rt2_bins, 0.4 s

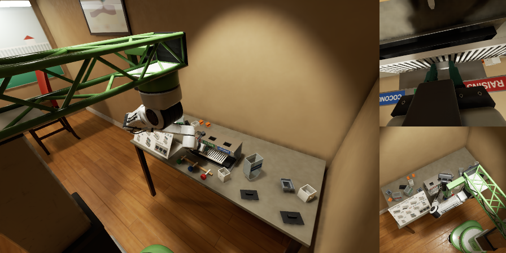R 705 91 93, 71 0 -71, 0 100 0, 31. Base. Camera -32 -439 890, 62 55 -55, 62 -78 -8

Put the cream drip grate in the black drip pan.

0 148 109 115 128 128 128 197 128 128 128
